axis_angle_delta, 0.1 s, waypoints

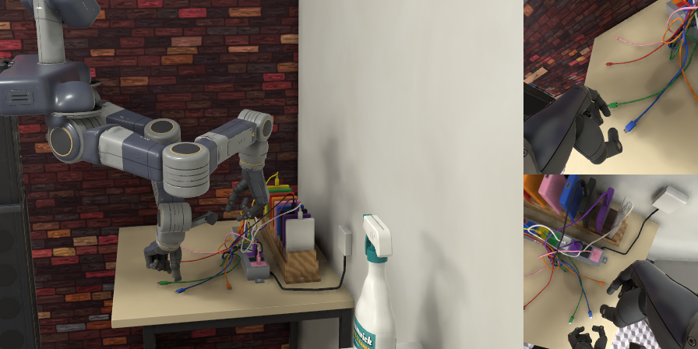R 444 -150 198, -60 29 -74, 73 -18 -66, 10, tips 15 29 124, 15 64 125, 6 43 74, -10 40 66, -21 39 60. L 279 -150 43, 8 7 -99, 25 -97 -5, 11, tips 17 -29 106, 17 -66 108, 6 -44 74, -10 -40 66, -21 -39 60. Base. Camera 104 -1763 739, 24 94 -26, 97 -25 -1

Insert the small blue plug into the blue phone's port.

right position: 0.0 0.0 0.0; rotation: -0.76 0.57 0.33 0.6; thumb: 0.0 0.1 0.0; index: 0.0 0.0 0.0; middle: 0.0 0.0 0.0; ring: 0.0 0.0 0.0; little: 0.0 0.0 -0.1
left position: 0.3 -0.1 -1.1; rotation: 0.10 0.79 0.61 7.4; gripper: 1.2; thumb: 0.0 0.0 0.1; index: 0.0 0.0 0.0; middle: 0.0 0.0 -0.1; ring: 0.0 -0.1 0.0; little: 0.0 0.0 -0.1
base: 0.0 0.0 0.0
